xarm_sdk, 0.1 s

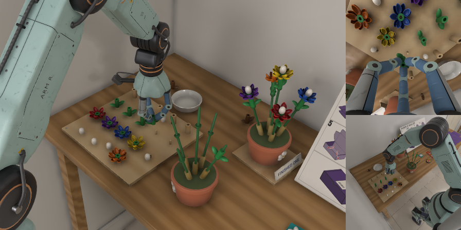R 472 148 872, 3 0 -100, 98 18 3, 8, tips 0 -12 146, 10 6 146, -9 6 146. Base. Camera -164 -547 1658, 55 54 -64, 71 -71 2
arm.set_servo_cartesian([472.4, 148.5, 871.8, 178.5, 0.2, 100.3])
arm.set_gripper_position(45)
arm.move_thumb(0.0, -12.3, 145.9)
arm.move_index(10.4, 5.8, 146.0)
arm.move_middle(-9.5, 5.8, 146.0)
base.move(0.0, 0.0, 0.0)

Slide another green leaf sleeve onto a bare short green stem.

arm.set_servo_cartesian([435.3, 132.0, 905.9, 175.7, 1.2, 104.3])
arm.set_gripper_position(0)
arm.move_thumb(0.0, -4.2, 141.8)
arm.move_index(-0.7, -0.7, 139.6)
arm.move_middle(1.5, -1.0, 139.8)
base.move(-0.2, -0.1, 0.0)
